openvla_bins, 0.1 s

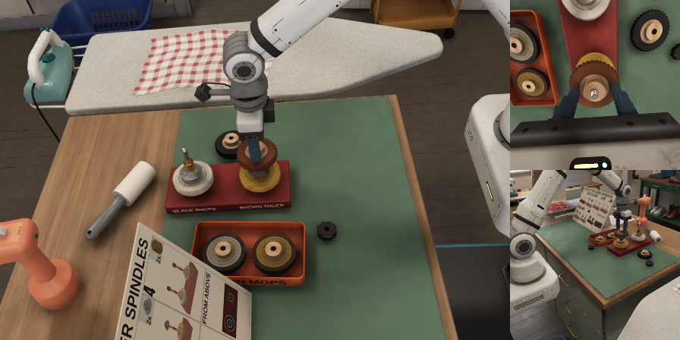R 2 -51 1025, 10 64 76, 2 -77 64, 52. Base. Camera 903, -10 -64 -76

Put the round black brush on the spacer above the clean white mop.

127 121 120 128 128 128 124 128 128 128
